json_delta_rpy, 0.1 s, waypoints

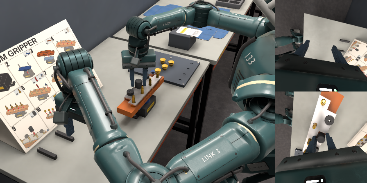R 469 0 102, -1 0 -100, 83 55 0, 31. L 435 362 171, 1 1 -100, 100 -2 1, 76. Base. Camera 76 758 699, 37 -71 -60, -89 -46 0

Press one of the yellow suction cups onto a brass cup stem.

{"right": {"position": {"x": 0.0, "y": -1.1, "z": 19.4}, "rotation": {"roll": -0.1, "pitch": 0.0, "yaw": 0.0}}, "left": {"position": {"x": 0.2, "y": -0.1, "z": 0.0}, "rotation": {"roll": -0.2, "pitch": -0.1, "yaw": 0.0}}, "base": {"forward": -0.4, "left": 0.2, "turn_left": 0.0}}
